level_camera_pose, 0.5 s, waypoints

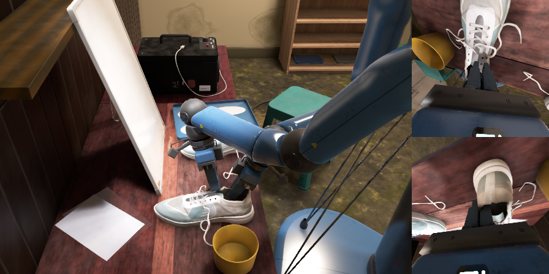R 89 767 758, -42 91 4, -13 -1 -99, 8. L 33 729 749, 27 92 -28, 5 28 96, 10. Base. Camera 825, 1 60 80, 100 -1 0
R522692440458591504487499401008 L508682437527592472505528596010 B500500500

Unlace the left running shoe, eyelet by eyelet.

R522693440458591504487499401000 L501686437532589467506532594010
